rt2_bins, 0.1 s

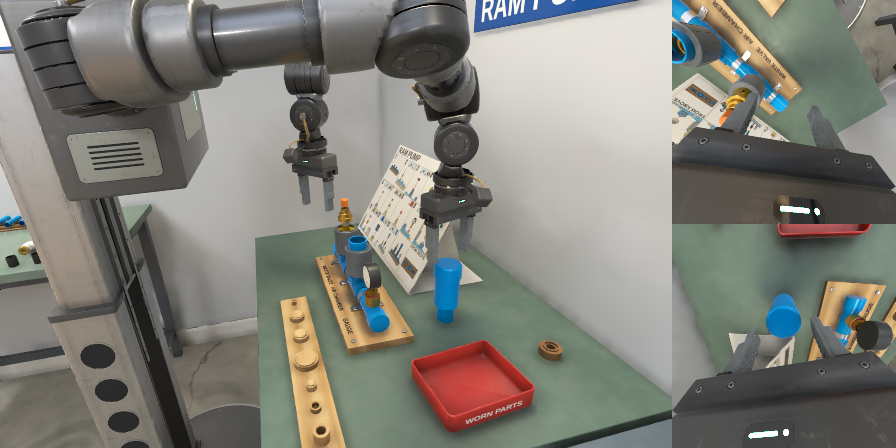R 580 -197 159, 0 0 -100, -96 -29 0, 71. L 371 67 199, 0 -1 -100, -55 84 0, 71. Base. Camera 252 -779 491, 17 91 -38, 98 -21 -6

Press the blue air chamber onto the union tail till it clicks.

0 128 128 128 128 128 128 89 134 142 123 129 128 131 90 128 128 128
